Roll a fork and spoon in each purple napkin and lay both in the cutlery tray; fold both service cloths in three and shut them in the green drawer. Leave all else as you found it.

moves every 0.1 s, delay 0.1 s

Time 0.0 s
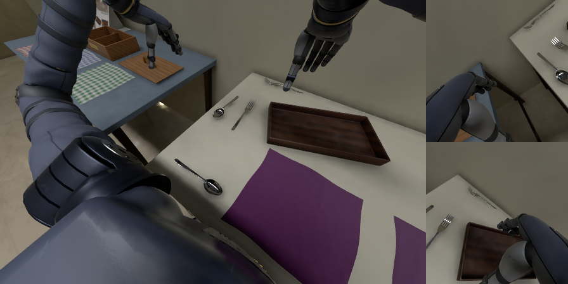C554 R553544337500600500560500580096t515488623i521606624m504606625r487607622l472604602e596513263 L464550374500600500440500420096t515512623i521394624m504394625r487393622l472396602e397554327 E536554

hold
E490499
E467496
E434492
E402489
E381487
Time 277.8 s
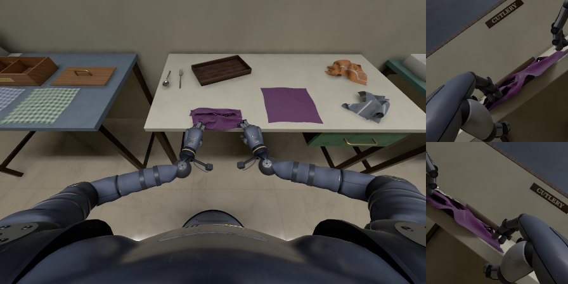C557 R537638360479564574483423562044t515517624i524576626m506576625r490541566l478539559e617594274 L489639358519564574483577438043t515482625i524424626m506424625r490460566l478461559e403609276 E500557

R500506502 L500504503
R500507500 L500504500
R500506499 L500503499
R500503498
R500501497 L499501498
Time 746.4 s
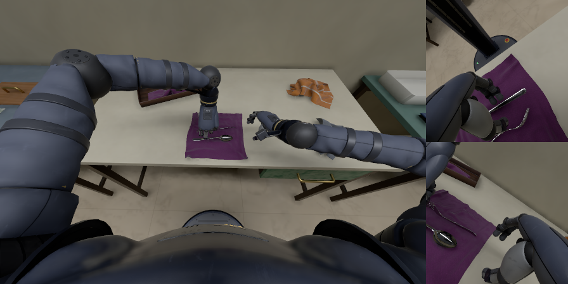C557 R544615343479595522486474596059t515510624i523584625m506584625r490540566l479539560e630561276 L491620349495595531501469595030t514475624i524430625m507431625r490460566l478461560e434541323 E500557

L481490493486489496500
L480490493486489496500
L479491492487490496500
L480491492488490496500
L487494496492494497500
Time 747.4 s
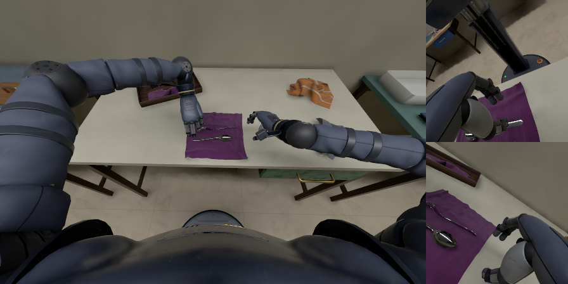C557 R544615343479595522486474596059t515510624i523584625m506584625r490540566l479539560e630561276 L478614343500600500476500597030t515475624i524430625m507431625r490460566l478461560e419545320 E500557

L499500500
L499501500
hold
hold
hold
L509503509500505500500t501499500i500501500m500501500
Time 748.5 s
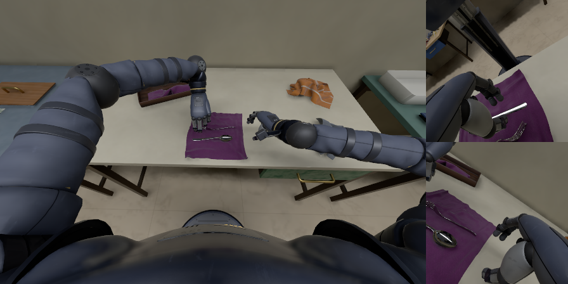C557 R543615343479595522486474596059t515510624i523584625m506584625r490540566l479539560e630561276 L487617351500600499493501600022t515470623i524433625m506433625r490460566l479461559e437549323 E500557

L512509513501512500500t499503501r500500501l500500501
L512510511501512500500
L509510509500512500500m500499500
L507510506500512500500e528515494
L505511503501507500500e519515496
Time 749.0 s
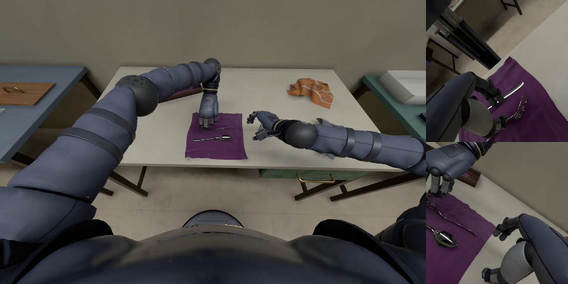C557 R543615343479595522486474596059t515510624i523584625m506584625r490540566l479539560e630561276 L494622358500600499516500599021t515471624i524435625m506435625r490460566l479461560e458555322 E500557

L503512501e512512496
L501512502e513510496
L502513502e517510495
L502513501
L501513500
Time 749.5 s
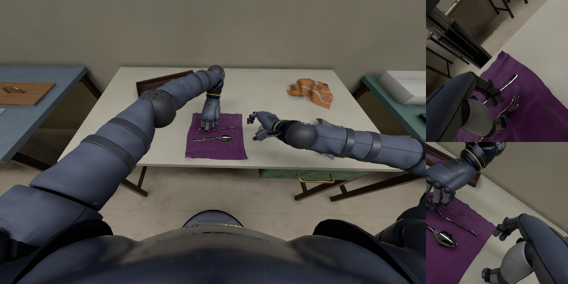C557 R544615343479595522486474596059t515510624i523584625m506584625r490540566l479539560e630561276 L496629360500600500522500598022t515472624i524435625m506434625r490460566l479461560e468562319 E500557

L500508500
hold
hold
Lt500496500i500503500m500503500
Lm500504500
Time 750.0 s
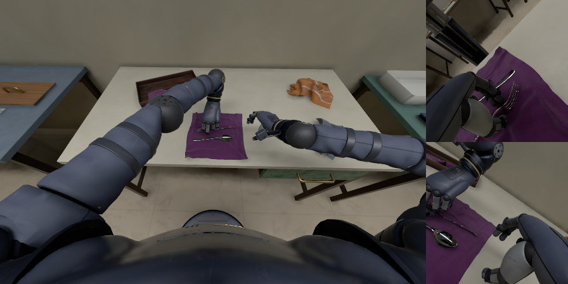C557 R543615343479595522486474596059t515510624i523584625m506584625r490540566l479539560e630561276 L496633360500600500522500598021t515471624i524435625m506434625r490460566l479461560e471565317 E500557

Lt500496500i500504500m500504500
Lt500496500i500504500m500504500
Li500504500m500504500
Lt500496500i500504500m500504500
Lt500496500i500504500m500504500
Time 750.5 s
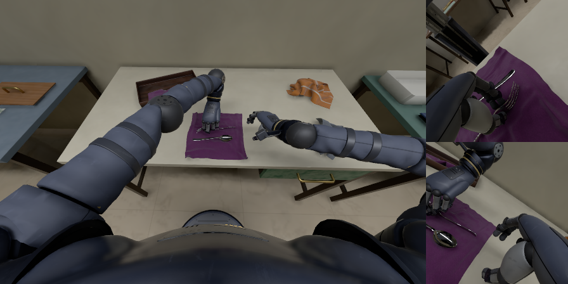C557 R543615343479595522486474596059t515510624i523584625m506584625r490540566l479539560e630561276 L496633360500600500522500598009t515465624i524442625m506441625r490460566l479461560e471565317 E500557

Lt500496500i500504500m500504500
Lt500496500i500504500m500504500
Lt500496500i500504500m500505500
Lt500499500i500501500m499500500
Lt501494498i499502499m500502499r500500499l500500499
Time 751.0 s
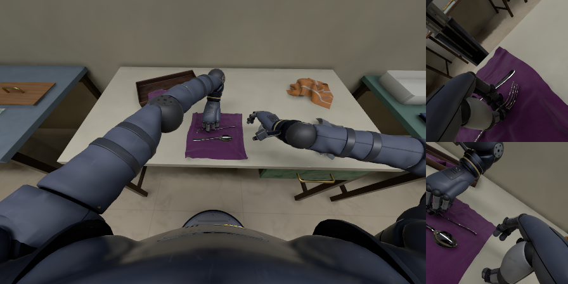C557 R543615343479595522486474596059t515510624i523584625m506584625r490540566l479539560e630561276 L496633360500600500522500598000t515462625i524446626m507446626r490460566l479461560e471565317 E500557

Lt501488495i498504498m500504497r500500497l501500497
Lt501486494i498506497m500506496
Lm499506497r500500497l501500497
Li499507497m499506497r500500497l501500497
Lt501487496i499507498r500500497
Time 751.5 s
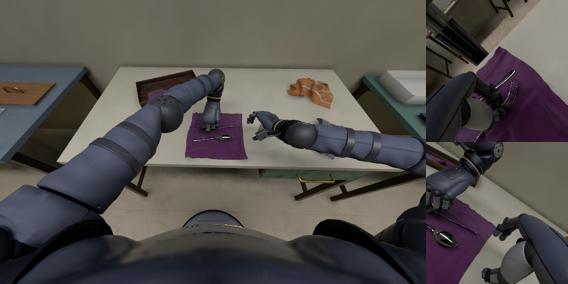C557 R543615343479595522486474596059t515510624i523584625m506584625r490540566l479539560e630561276 L496633360500600500522500598000t515460623i523446625m506446625r490460563l479461556e471565317 E500557

Lr500500497l500500498
Lr500500497l500500498
hold
Lr500499498l500499498
hold
L500498499
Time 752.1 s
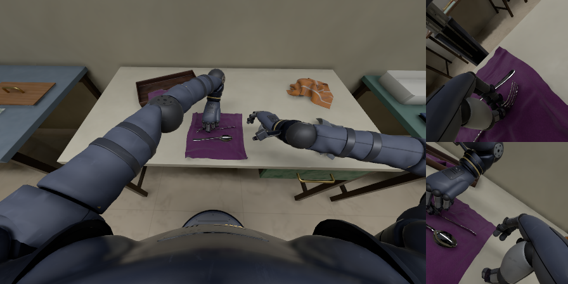C557 R543615343479595522486474596059t515510624i523584625m506584625r490540566l479539560e630561276 L496633360500600500522500598000t515460624i523447625m506446625r491460558l479461553e471565317 E500557

L500496499r499499499l500499499
L499497497500501500500
L499499495500502500500
L500500493500502500500r500499499l500499499
L500500491
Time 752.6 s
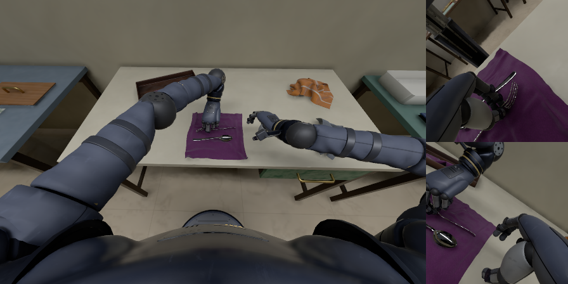C557 R543615343479595522486474596059t515510624i523584625m506584625r490540566l479539560e630561276 L496632358500600500523500597000t515460624i523447625m506446625r490459557l478459551e465563319 E500557

L499499490499501500500
L499499490499502500500
L500500492500502500500e488502501
L500500495500502500500e492504500
L500500497
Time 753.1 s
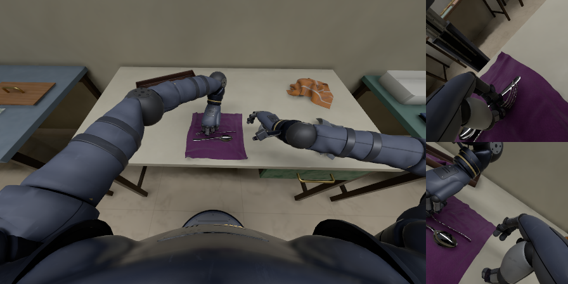C557 R543615343479595522486474596059t515510624i523584625m506584625r490540566l479539560e630561276 L496632354500600500526500596000t515460624i523447625m506446625r490458556l478458551e457563321 E500557

L500501498
L500502499
L499503500
hold
hold
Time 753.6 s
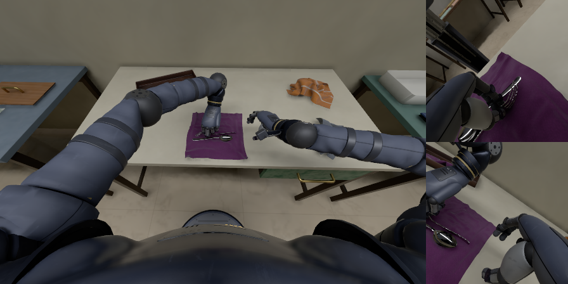C557 R543615343479595522486474596059t515510624i523584625m506584625r490540566l479539560e630561276 L496632353500600500528500596000t515460624i523447625m506446625r490458556l478458551e457563321 E500557

hold
hold
L501500501t501490497i499505498m500504499r500499500
L501500502t500497499i500502499m500502499
Lt500501500i500499500m500499500r500501500
L501500501t500502500i500498500m500498500r500501500
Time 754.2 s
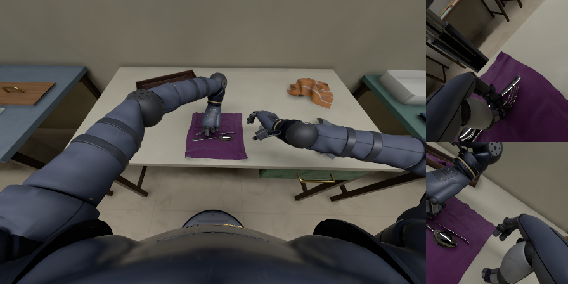C557 R543615343479595522486474596059t515510624i523584625m506584625r490540566l479539560e630561276 L496632353500600500527500596000t515460624i524446625m506446625r490457556l478458551e457563321 E500557

L501500501t500503500i500497500m500497500
Lt500504500i500496500m500496500
Lt500505500i500494500m500495500r500500503l501502502
Lr500501503l501502505
L500496500r500501507l500501504
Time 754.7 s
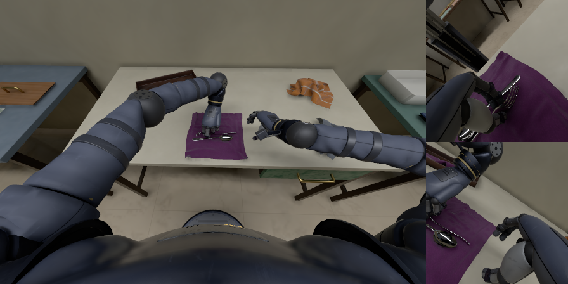C557 R543615343479595522486474596059t515510624i523584625m506584625r490540566l479539560e630561276 L496632354500600500528500596011t515466624i524440625m506440625r490459558l479460552e458564321 E500557

L500492500l500501503
L500487500t500501500r500500504l500500503
L500485499r500500502l500500503
L499485500r500500502l500500503
L499486500
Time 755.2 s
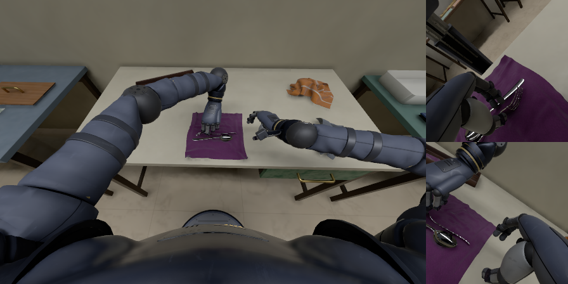C557 R543615343479595522486474596059t515510624i523584625m506584625r490540566l479539560e630561276 L496626354500600500528500596014t515467624i524439625m507439625r490460564l478461558e457561322 E500557

L500492500
Le499506498
Lt500501500i500499500m500499500
L499499500500496500500t500509500i500491500m500491500
L499496500500490500500t500518500i500483500m500482500
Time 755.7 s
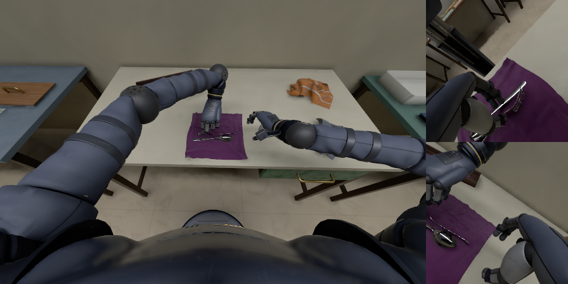C557 R544615343479595522486474596059t515510624i523584625m506584625r490540566l479539560e630561276 L496624354500600500527500596015t515468624i524438625m507438625r490460566l478461559e455561322 E500557

L499495499500486500500t500521500i500480500m500480500
L499495499500483500500i500486500m500486500
L499496499500482500500
L498497499500482499500
L498497499500482499500
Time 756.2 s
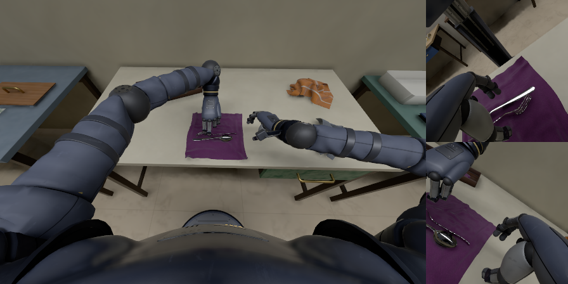C557 R543615343479595522486474596059t515510624i523584625m506584625r490540566l479539560e630561276 L496622353500600500497500600059t514490624i524416625m507416625r490460566l478461559e449561322 E500557

L498497498500482500500
L497498498500482500500
L496498498500482500500
L496497498500482500500
L496497498500482499500
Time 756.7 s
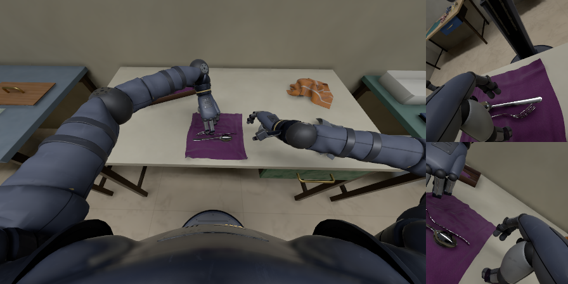C557 R543615343479595522486474596059t515510624i523584625m506584625r490540566l479539560e630561276 L494620352499600500463500593060t515491624i524416625m507416625r490460566l478461559e437562322 E500557

L496497497500482499500
L495497497500482500500e476506494
L495498497500482500500e477511492
L495498497500482500500e477507492
L494498497500482500500
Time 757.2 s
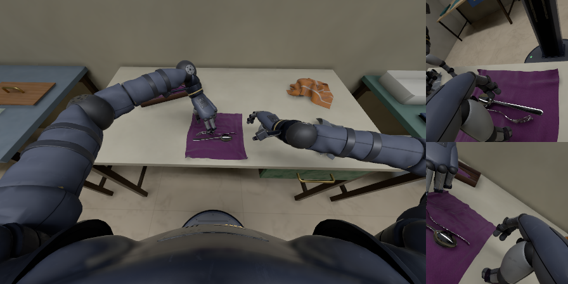C557 R543615343479595522486474596059t515510624i523584625m506584625r490540566l479539560e630561276 L492619351500600500433500574060t515491624i524416625m507416625r490460566l478461559e423565319 E500557

L494498496499482499500
L494498496500482499500
L494498496500482500500
L493498496500482500500
L493499495500483500500
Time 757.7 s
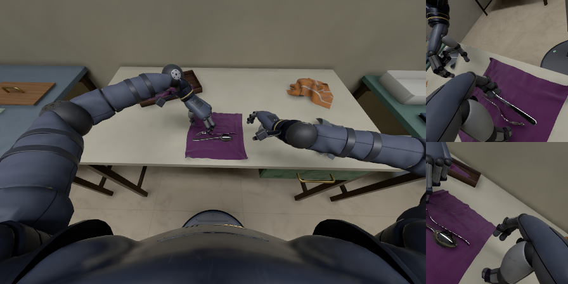C557 R544615343479595522486474596059t515510624i523584625m506584625r490540566l479539560e630561276 L488618349500600500411500546060t515491624i524416625m507416625r490460566l478461559e410566314 E500557

L492499495500483500500
L492499495500482500500
L492499495500482500500
L492499495500482500500
L491499495500482500500
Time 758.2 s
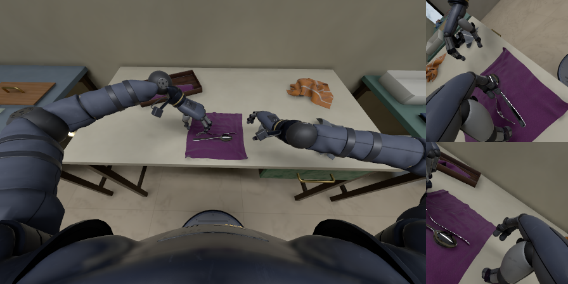C557 R544615343479595522486474596059t515510624i523584625m506584625r490540566l479539560e630561276 L484617346500600500401500514060t515491624i524416625m507416625r490460566l478461559e399564307 E500557

L491499495500482499500
L491499495500482499500
L491499494500482500500
L491499494500482500500
L491499494500482500500
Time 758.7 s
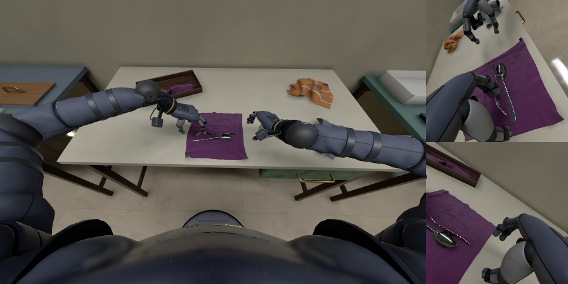C557 R544615343479595522486474596059t515510624i523584625m506584625r490540566l479539560e630561276 L479617343500600500402500479060t515491624i524416625m507416625r490460566l478461559e389562300 E500557

L498499493500488500500e496513491
L506498495e506542491
L500500499500496500500e513562485
L490502501499493500500e511557479
L490502500499494500500e508535484
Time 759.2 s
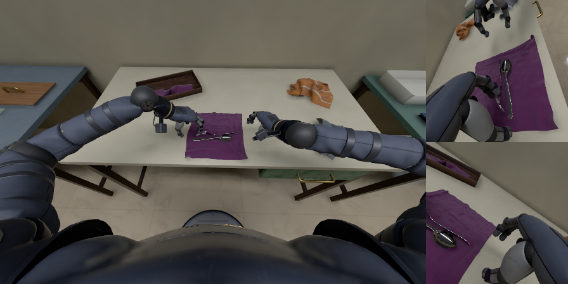C557 R543615343479595522486474596059t515510624i523584625m506584625r490540566l479539560e630561276 L477616341500600500408500462060t515491624i524416625m507416625r490460566l478461559e388577293 E500557

L495500499500496501500e506520491
L498499499501496501500e507516494
L500499499501496500500e509519493
L500500499500497500500e512522493
L497500498499497500500e513522492
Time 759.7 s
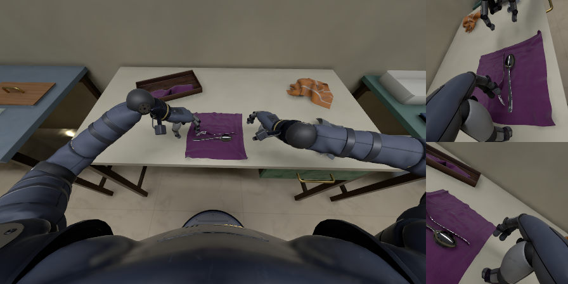C557 R543615343479595522486474596059t515510624i523584625m506584625r490540566l479539560e630561276 L475616341500600500411500454060t515491624i524416625m507416625r490460566l478461559e392592286 E500557

L497500499500497500500e509514494
hold
hold
hold
hold
B497500500
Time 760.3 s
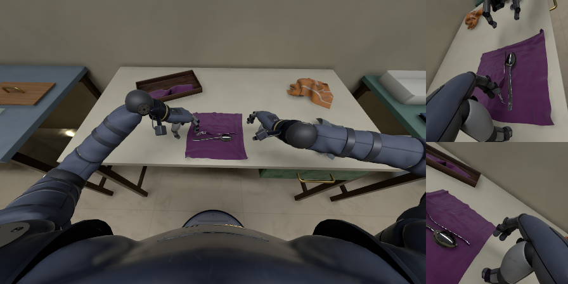C557 R543615343479595522486474596059t515510624i523584625m506584625r490540566l479539560e630561276 L474616341500600500413500451060t515491624i524416625m507416625r490460566l478461559e396598284 E500557

B487500500
B473500500
B460500500
B450500500
B444500500
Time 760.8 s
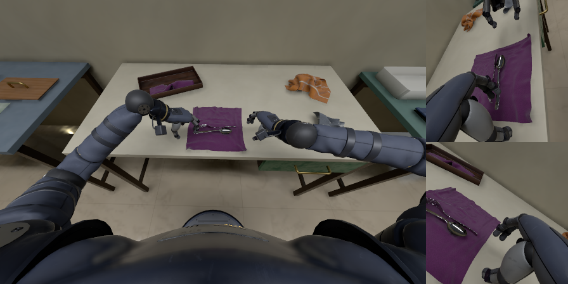C557 R543615343479595522486475596059t515510624i523584625m506584625r490540566l479539560e630561278 L474617341500600500413500451060t515491624i524416625m507416625r490460566l478461559e396598286 E500557

B443500500
B446500500
B454500500
B465500499
B479500499
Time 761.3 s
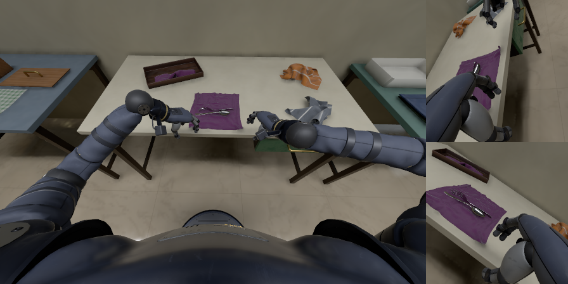C557 R543615344479595523486474595059t515510624i523584625m506584625r490540566l479539560e630561279 L474616341500600501413500451060t515491624i524416625m507416625r490460566l478461559e396598287 E500557

hold
hold
hold
hold
hold
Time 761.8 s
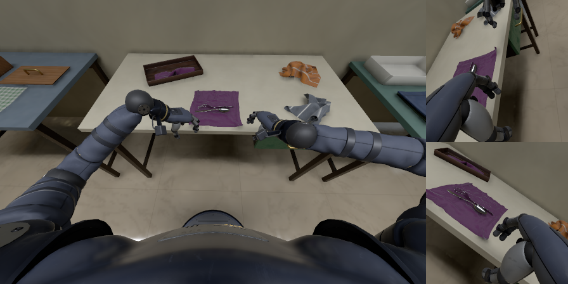C557 R544615343479595522486475596059t515510624i523584625m506584625r490540566l479539560e630561275 L474617340500600500413500451060t515491624i524416625m507416625r490460566l478461559e396598283 E500557

hold
hold
hold
hold
hold
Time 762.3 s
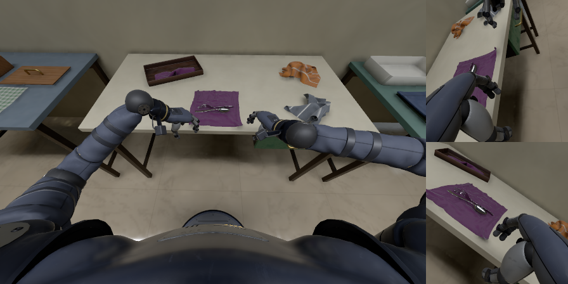C557 R544615343479595522486474596059t515510624i523584625m506584625r490540566l479539560e630561276 L474616341500600500413500451060t515491624i524416625m507416625r490460566l478461559e396598284 E500557

hold
L502500500500501499500
L505499499501502498500
L510498497503504496500e499499500
L515497495504507494500e497498500
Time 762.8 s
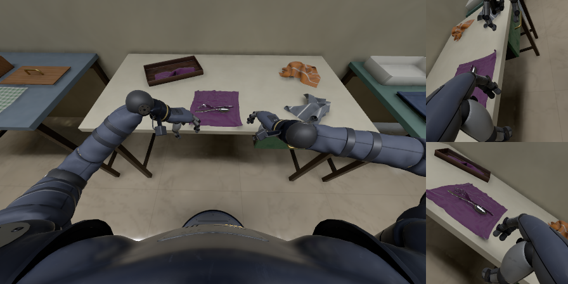C557 R544615343479595522486474596059t515510624i523584625m506584625r490540566l479539560e630561276 L476616340502600501412503453060t515491624i524416625m507416625r490460566l478461559e396598284 E500557

L519496494504508492500e498498500
L523494493505509490500e498498499
L526492491506511488500e498498499
L528490488507511486500e497499498
L530487487508510484500e497499498
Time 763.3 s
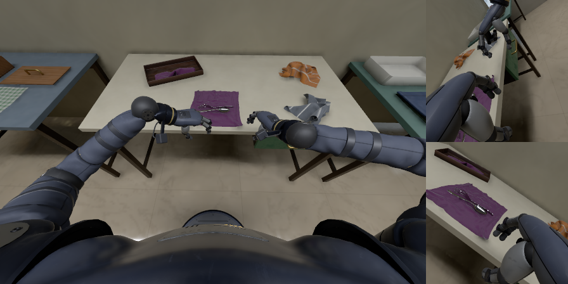C557 R544615343479595522486474596059t515510624i523584625m506584625r490540566l479539560e630561276 L489613337522597509407523471060t515491624i524416625m507416625r490460566l478461559e395597284 E500557

L530485487508510482500e497498498
L529482486508508481500e496498498
L528480486508506480500e496498498
L525478488508504478500e496498498
L521477490508500478500e496497497
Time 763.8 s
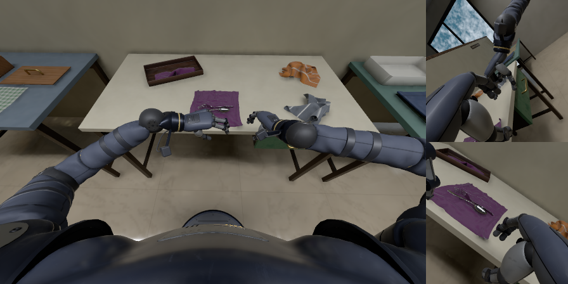C557 R543615343479595522486474596059t515510624i523584625m506584625r490540566l479539560e630561276 L507602329556581517419558491060t515491624i524416625m507416625r490460566l478461559e393596283 E500557

L516477493507497479500e496498497
L511478498506494479500e496498498
L506481503504490481500e496498498
L500484507502486483500e496498497
L495488510500483485500e496498497
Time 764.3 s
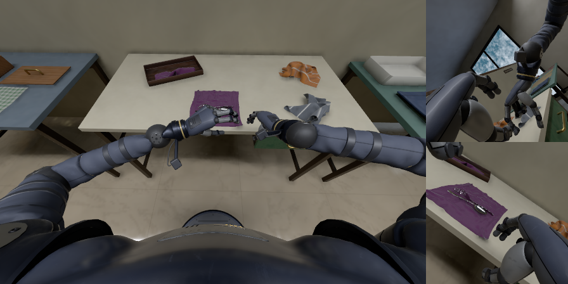C557 R543615343479595522486474596059t515510624i523584625m506584625r490540566l479539560e630561276 L514590328579552533448585491060t515491624i524416625m507416625r490460566l478461559e391594282 E500557

L490495513497481487500e496498497
L485501515495480490500e496497498
L481507516494479493500e496497498
L477513516493478497500e496497498
L474518514492478500500e496497498
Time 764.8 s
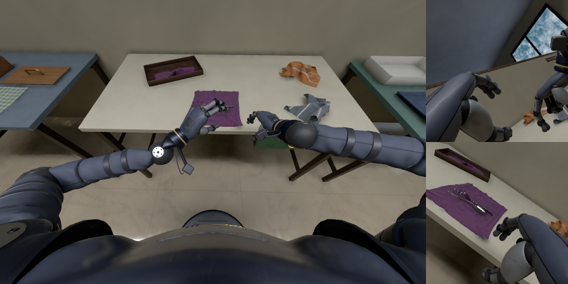C557 R544615343479595522486474596059t515510624i523584625m506584625r490540566l479539560e630561276 L506589337570541558472591469060t515491624i524416625m507416625r490460566l478461559e389592281 E500557

L473523511492478502500e497497499
L472525508491479504500e497497499
L471526506491481506500e497498498
L472526503491483507500e497498498
L474524499492485507500e498498499
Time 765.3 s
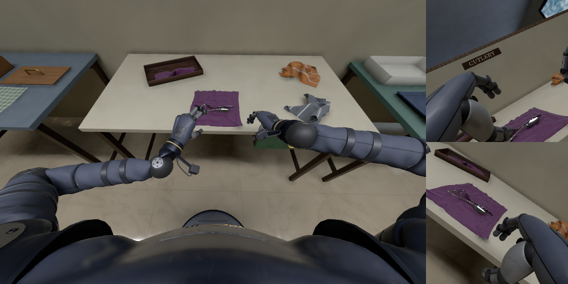C557 R543615343479595522486474596059t515510624i523584625m506584625r490540566l479539560e630561276 L489603343540556572483582446060t515491624i524416625m507416625r490460566l478461559e386591280 E500557

L476522497492487507500e498498499
L479519497493489507500e499499499
L483515497495491506500e499499500
L487512496496493505500e500500500
L491508497497496504500e500499500
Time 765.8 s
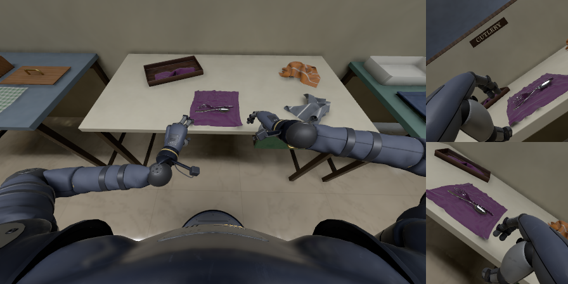C557 R543615343479595522486474596059t515510624i523584625m506584625r490540566l479539560e630561276 L477615341517569571487573433060t515491624i524416625m507416625r490460566l478461559e385590279 E500557

L496504498498498502500
hold
L500500500
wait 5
L501499500
hold
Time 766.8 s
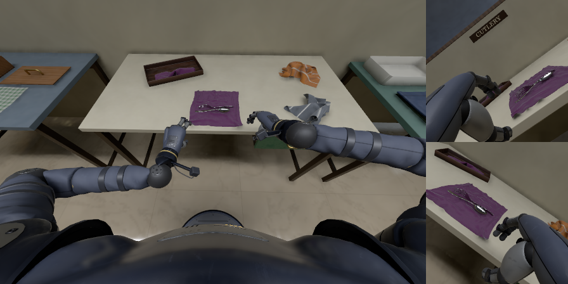C557 R543615343479595522486474596059t515510624i523584625m506584625r490540566l479539560e630561276 L475616341513571570487571431060t515491624i524416625m507416625r490460566l478461559e385590279 E500557

hold
R497506503505501499500 L500507506
R493512506510501499500 L500513512
R491514507512502499500 L500515514
R491514507512502498500 L501515514
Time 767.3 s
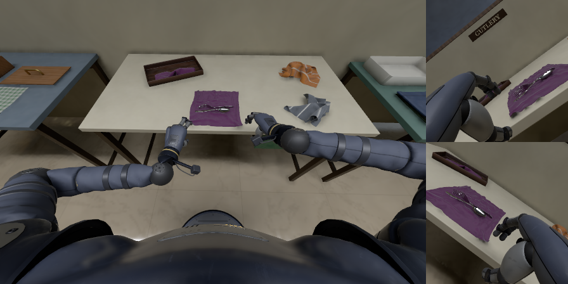C557 R542618345480593532486465593059t515510624i523584625m506584625r490540566l479539560e629565277 L475620344513571570487571431060t515491624i524416625m507416625r490460566l478461559e386591279 E500557

R492514507512502498500 L501515513
R492514506512502499500 L500514513
R492514506512501499500 L501514514
R491514507512501498500 L501515514e506502507
R492514507512502498500 L500515513
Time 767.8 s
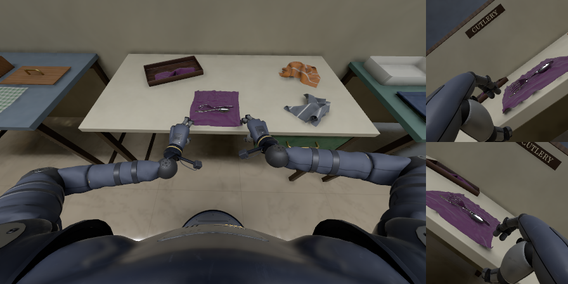C557 R537626350484584553488446583059t515510624i523584625m506584625r490540566l479539560e623577280 L476628352513571570487571431060t515491624i524416625m507416625r490460566l478461559e389593281 E500557

R492514507512502499500e486519505 L500513512
R491514507512502499500 L501508507
R492513506511502499500
R495508503506501499500 L499500500
hold
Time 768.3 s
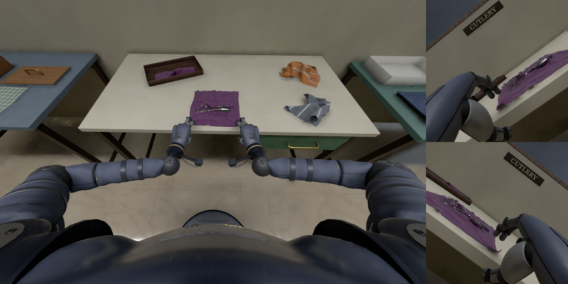C557 R533633354489571569489430570059t515510624i523584625m506584625r490540566l479539560e615589282 L476633356513571570487571431060t515491624i524416625m507416625r490460566l478461559e392594283 E500557

hold
hold
hold
R500505505 L500505505
R500509509 L500509510
R500511510 L501511511
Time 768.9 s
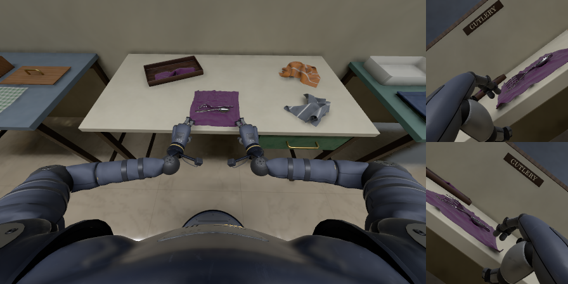C557 R533634356489571570489429570059t515510624i523584625m506584625r490540566l479539560e614590282 L475634358513571570487571431060t515491624i524416625m507416625r490460566l478461559e392594283 E500557

R501511509 L501510510
R500506505 L500506506
R500501502
hold
hold
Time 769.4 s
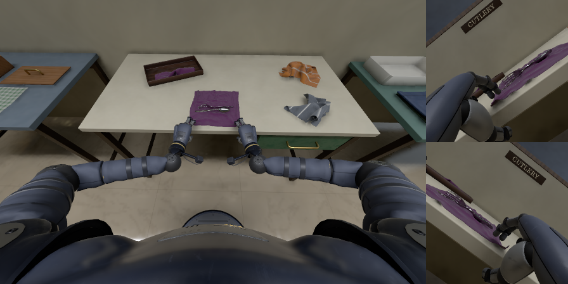C557 R533638359489571570489429570059t515510624i523584625m506584625r490540566l479539560e612591283 L476638361513571569487571431060t515491624i524416625m507416625r490460566l478461559e394596284 E500557

L500500500
hold
R500501502 L500501503
R500502507 L500502508
R499503510 L500503511
R500504509 L500504509
R500505505 L500504505
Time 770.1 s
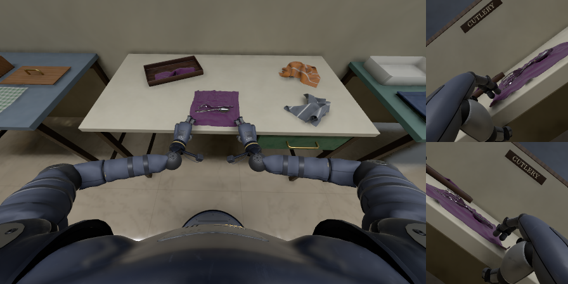C557 R533639362489571570489429570059t515510624i523584625m506584625r490540566l479539560e611592284 L476639364513571570487571431060t515491624i524416625m507416625r490460566l478461559e395596285 E500557

R500505502 L500505502
R500505500 L500506500
R500505500e498500502 L500505500
R500504499501500500500e498500502 L500504500501500500500
R500503498503500501500 L501503498503500500500
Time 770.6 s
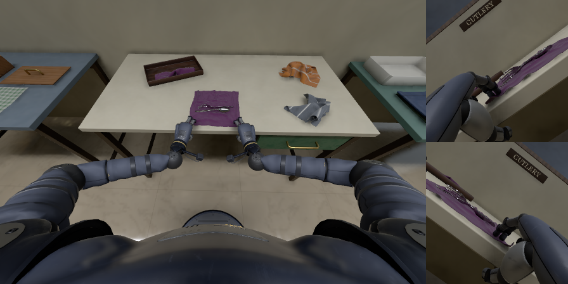C557 R533641363489571570489429570059t515510624i523584625m506584625r490540566l479539560e610592285 L476642366513571570487571431060t515491624i524416625m507416625r490460566l478461559e396597285 E500557

R500503496504500501500 L500503495504500499500
R500503493505500501500 L500503493504500499500e500502498
R500503491505500500500 L499503492504500500500
R500502490504500500500 L500502490504500499500m499502500
R500502489504500501500 L500502487504500499500i500502500
